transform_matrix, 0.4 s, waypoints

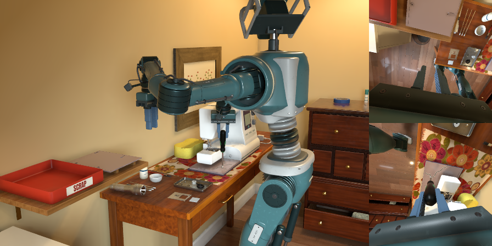R 308 -173 956, 11 -24 -96, 90 43 0, 25. L 357 328 1098, 0 0 -100, -1 -100 0, 23. Base. Camera -393 1389 1382, 49 -85 -21, -87 -50 -2
right matrix: -0.416 0.902 0.115 0.308 0.870 0.431 -0.239 -0.173 -0.265 0.000 -0.964 0.956; gripper: 0.025
left matrix: 1.000 -0.006 0.003 0.357 -0.006 -1.000 0.001 0.328 0.003 -0.001 -1.000 1.098; gripper: 0.023
base: 0.000 0.000 0.000

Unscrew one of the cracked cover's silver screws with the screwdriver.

right matrix: -0.416 0.902 0.115 0.308 0.869 0.432 -0.240 -0.174 -0.266 0.000 -0.964 0.952; gripper: 0.000
